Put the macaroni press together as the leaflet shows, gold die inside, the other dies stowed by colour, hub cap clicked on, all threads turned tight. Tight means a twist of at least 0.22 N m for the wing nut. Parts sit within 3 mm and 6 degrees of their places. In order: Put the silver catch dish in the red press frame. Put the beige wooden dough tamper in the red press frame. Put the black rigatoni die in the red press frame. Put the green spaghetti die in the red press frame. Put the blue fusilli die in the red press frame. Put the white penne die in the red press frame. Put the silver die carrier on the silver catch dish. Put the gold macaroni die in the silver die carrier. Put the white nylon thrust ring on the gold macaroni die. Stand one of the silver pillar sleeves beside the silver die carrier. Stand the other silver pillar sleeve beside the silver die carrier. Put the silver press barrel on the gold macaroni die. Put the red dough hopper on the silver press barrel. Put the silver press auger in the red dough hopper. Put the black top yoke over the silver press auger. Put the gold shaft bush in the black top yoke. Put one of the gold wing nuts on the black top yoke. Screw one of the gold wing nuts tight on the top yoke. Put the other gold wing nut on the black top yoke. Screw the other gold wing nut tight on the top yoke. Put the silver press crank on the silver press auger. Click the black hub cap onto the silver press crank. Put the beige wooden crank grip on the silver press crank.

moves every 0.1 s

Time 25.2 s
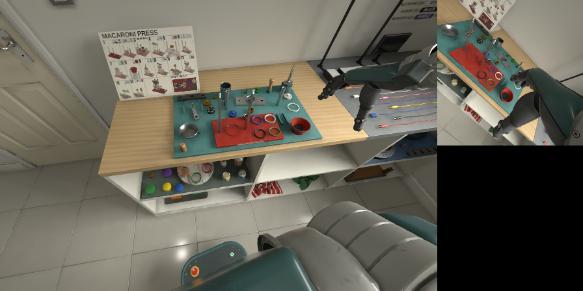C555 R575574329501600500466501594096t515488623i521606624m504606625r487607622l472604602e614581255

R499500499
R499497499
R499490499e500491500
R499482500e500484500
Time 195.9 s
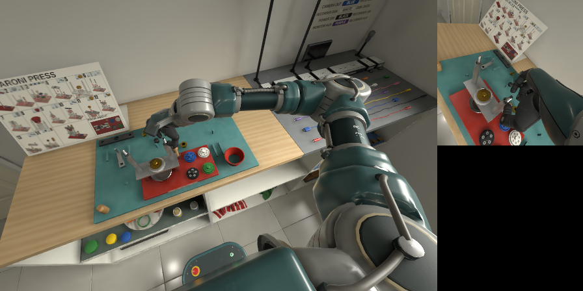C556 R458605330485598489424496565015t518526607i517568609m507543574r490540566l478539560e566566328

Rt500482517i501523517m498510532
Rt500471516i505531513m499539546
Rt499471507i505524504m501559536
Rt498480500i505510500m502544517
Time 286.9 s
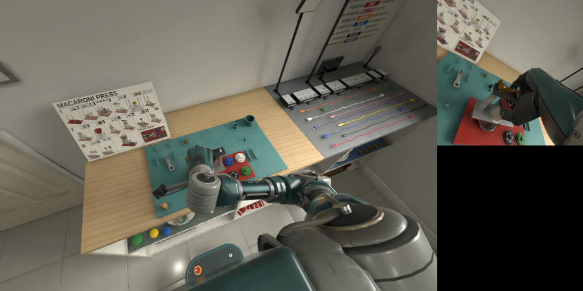C556 R480632323497596528486471595023t515522624i514578626m506543574r490541566l479539560e564619293

R493500488i500493499
R487500492i501492499
R483500497i501493499
R481500502i501494499
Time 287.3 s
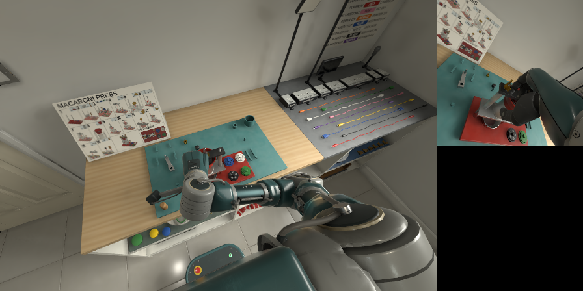C555 R476632320497596528486472595019t515522624i514570625m506543574r490541566l479539560e558621293

R482500506
R485500510i501501500
R491500512i500504501
R499501513i500505501
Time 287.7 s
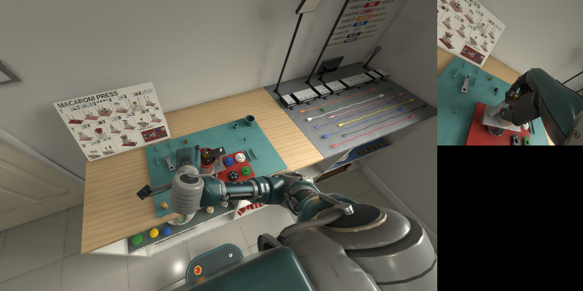C555 R471632324497596528486472595017t515522624i516566624m506543574r490541566l479539560e554622295

R506500510i500506501e511494505
R512500506i500506501e516493504
R516499501i499506501
R518499496i498505501
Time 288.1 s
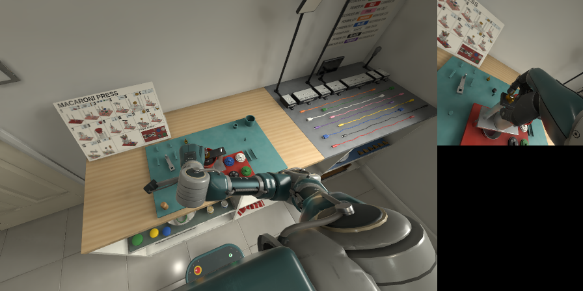C556 R475632327497596528485472595020t515523624i516572626m506543574r490541566l479539560e559620296

R518500491i498502500
R514500487
R508500486i499496499
R500500486
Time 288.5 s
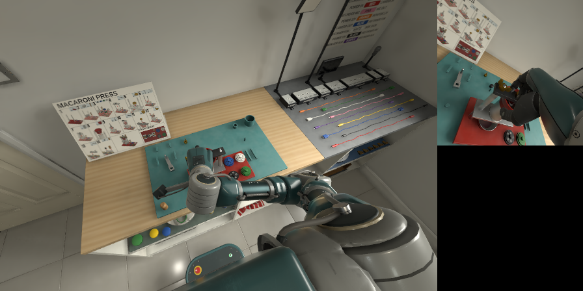C556 R480633323497596528486471595023t515522624i514577626m506543574r490541566l479539560e564619293

R492500489i500494499
R486500492i501493499
R483500497i501493499
R481500502
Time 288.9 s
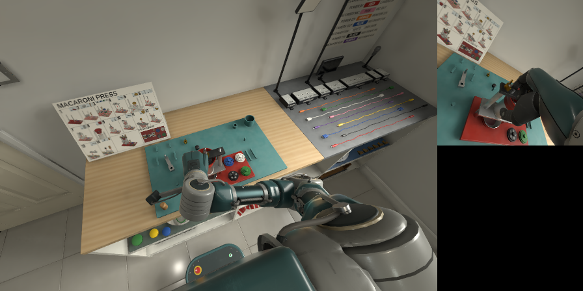C555 R476633320497596528486472595020t515522624i514570625m506543574r490541566l479539560e558622293

R482500507i501498500e486500508
R485500510
R492500512i500504501
R499500513i500505501
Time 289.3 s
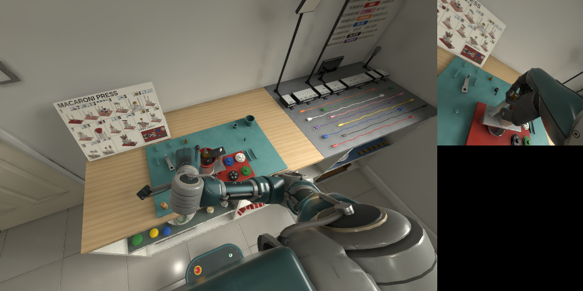C555 R471633323497596528486472595017t515522624i516566624m506543574r490541566l479539560e554622295

R506500510i500506501
R512500505i499506501
R512500502i499506501
Ri499505501
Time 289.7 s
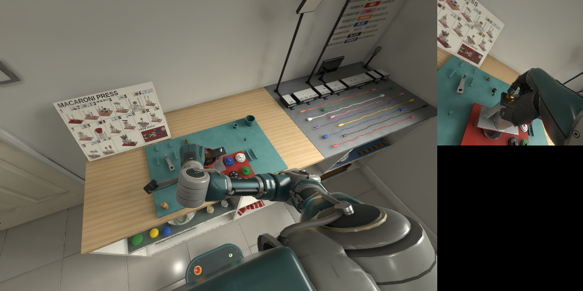C555 R475633327497596528485472595020t515523624i516572625m506543574r490541566l479539560e559620295

Ri499503501
hold
Ri498500500
R504500497
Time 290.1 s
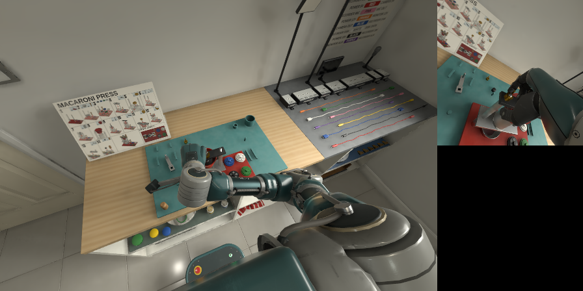C555 R475633327497596528485472595021t515522624i515574626m506543574r490541566l479539560e559620295

R511500495
R515500491i499498499
R514500488
R508500486i500496499
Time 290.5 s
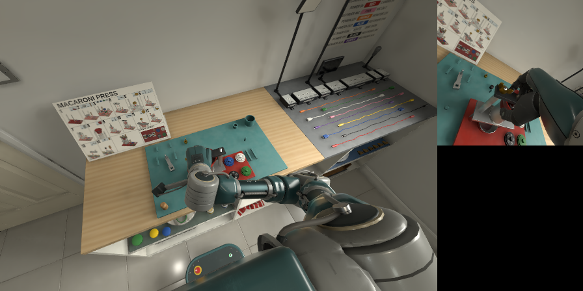C556 R480633324497596528486471595022t515522624i514575626m506543574r490541566l479539560e564619293

R500499486i500495499e499501498
R492500488i501495499e491503500
R486500492i501495499e486505501
R482500496i501496500e483505502
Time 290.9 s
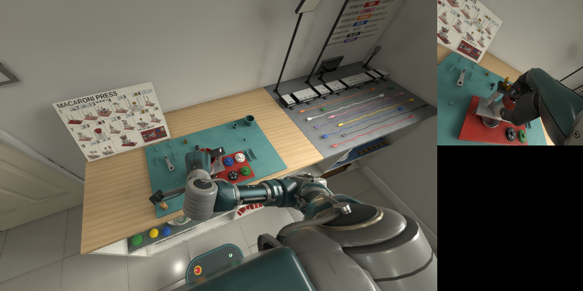C555 R478633320497596528486472595020t515522624i514571625m506543574r490541566l479539560e560621293

R481500502i501497500
R482500507
R485500510
R491500512i500504501
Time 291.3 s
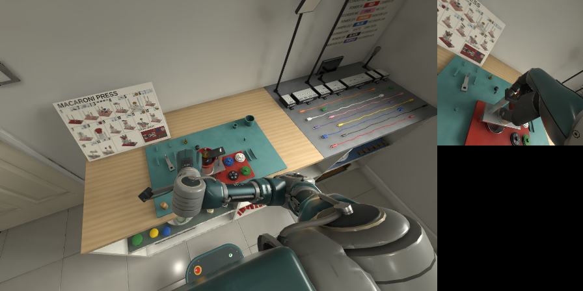C555 R472633323497596528486472595017t515522624i515565624m506543574r490541566l479539560e554622295

R499500513i500506501
R506500510i500507501
R512500506
R516500500i499506501
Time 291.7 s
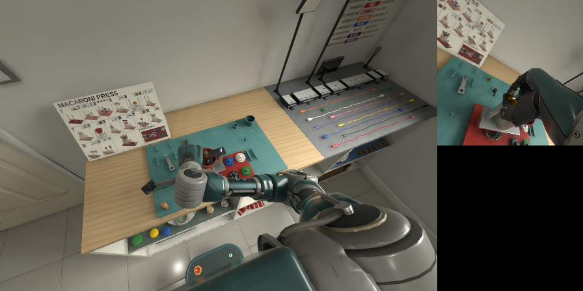C555 R473633327497596528486472595019t515523624i516569625m506543574r490541566l479539560e557621295

R518500496i499505501
R515496494i498502500
R508490495i498499500
R502486498496501499500t500506500i499499499e495497509
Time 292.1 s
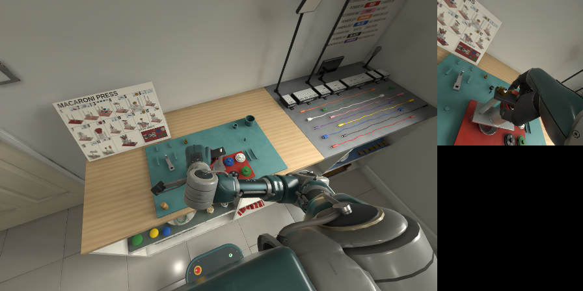C556 R479632326497596528485472595023t515522624i515578626m506543574r490541566l479539560e562620294

R499484500489501498500t500508500i500497499
R496486502486497497500t500504499i501493499l500500499
R492491506487492496500t500506498i501489498m500500497r500500497l501500498
R490494509489490496500t500508498i501487498l501500497
